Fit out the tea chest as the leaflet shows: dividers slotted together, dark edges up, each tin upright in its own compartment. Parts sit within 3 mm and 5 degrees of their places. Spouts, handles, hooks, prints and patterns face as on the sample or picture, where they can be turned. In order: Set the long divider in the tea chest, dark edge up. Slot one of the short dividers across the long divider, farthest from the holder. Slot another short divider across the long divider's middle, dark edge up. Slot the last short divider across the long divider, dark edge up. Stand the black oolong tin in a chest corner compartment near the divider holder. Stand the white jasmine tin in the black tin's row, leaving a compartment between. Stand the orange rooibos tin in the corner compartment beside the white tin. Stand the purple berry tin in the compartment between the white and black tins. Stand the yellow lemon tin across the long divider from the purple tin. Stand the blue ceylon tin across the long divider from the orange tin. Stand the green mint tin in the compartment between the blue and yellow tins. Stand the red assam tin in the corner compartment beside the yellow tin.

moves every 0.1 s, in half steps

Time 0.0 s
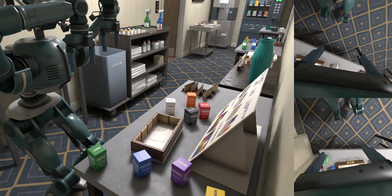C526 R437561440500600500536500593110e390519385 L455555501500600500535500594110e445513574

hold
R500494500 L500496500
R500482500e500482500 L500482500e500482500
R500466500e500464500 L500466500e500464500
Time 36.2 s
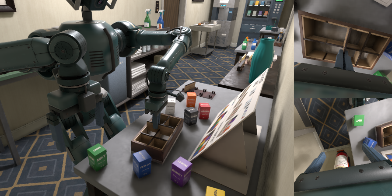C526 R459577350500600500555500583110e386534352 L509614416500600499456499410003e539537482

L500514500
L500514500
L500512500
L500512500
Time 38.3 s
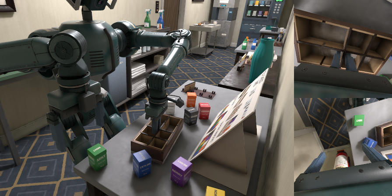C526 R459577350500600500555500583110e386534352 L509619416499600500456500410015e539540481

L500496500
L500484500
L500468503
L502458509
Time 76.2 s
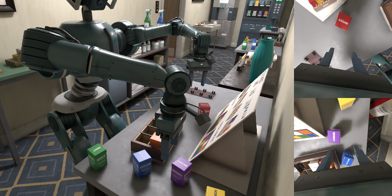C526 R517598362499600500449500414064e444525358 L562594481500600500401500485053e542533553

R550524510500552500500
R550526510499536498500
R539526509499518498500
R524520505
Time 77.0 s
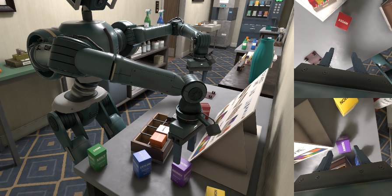C526 R527604364500600499431499428064e455530364 L562594481500600500401500485053e542533553

R496530498500504500500
R495536496501504502500
R498532497
R500526500
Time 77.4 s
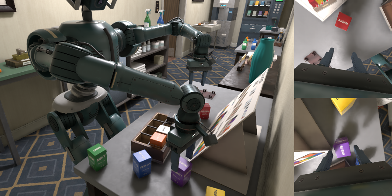C526 R527612363499600500429499429064e456533364 L562594480500600500401500485053e542533553

R500520500500500500479
R500512500
hold
hold
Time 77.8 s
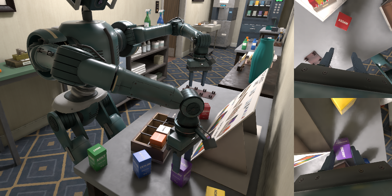C526 R527614363499600500429499429046e456535364 L562594480500600500401500485053e542533553

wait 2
R500496500500500500495
R500484500
R500466500499498498500
R499446506499484498500
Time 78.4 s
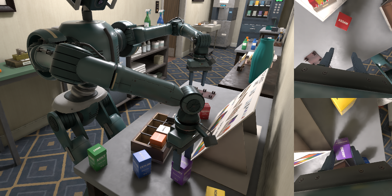C526 R527610363500600500430499429046e455533363 L562594480500600500401500485053e542533553

R498432514500466500500
R498432524500450500500
R497440532498438501500
R495452541498434501500e498472507
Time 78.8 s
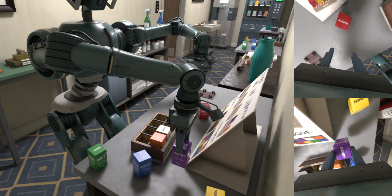C526 R526597368500600499458499409046e453527364 L562594480500600500401500485053e542533553

R494460549501434502500e499472508
R495468556501434502500e500482507
R495476561500434500500e502488506
R493486565500434500500
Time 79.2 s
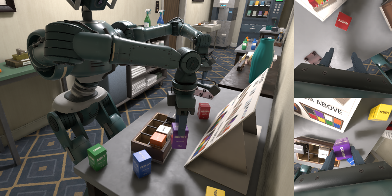C526 R525590380500600499507499400046e453522365 L562594480500600500401500485053e542533553

R493492565500434500500
R495496566500434500500
R495498566501434502500
R493500568501434502500
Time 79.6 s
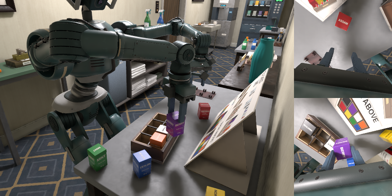C526 R524588394500600499554500416046e456522367 L562594480500600500401500485053e542533553

R492500566500434500500
R493502565500438500500
R495502564501448502500
R495506556501466502500e520496520
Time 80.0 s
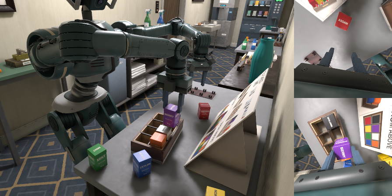C526 R523589408499600499586500448046e460523370 L562594481500600500401500485053e542533553

R494508549500482500500
R496508535
R498508521
R499506508
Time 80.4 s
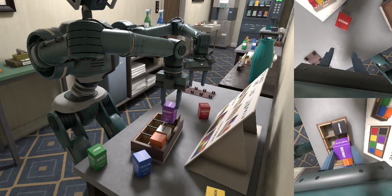C526 R522591416499600499589500455046e463522373 L562594481500600500401500485053e542533553

hold
hold
R500518500
R502536499
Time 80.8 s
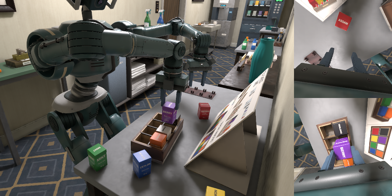C526 R522592416500600499589500455046e463523373 L562594481500600500401500485053e542533553

R500544497500498500500
R500540497
R500538500
R500532500
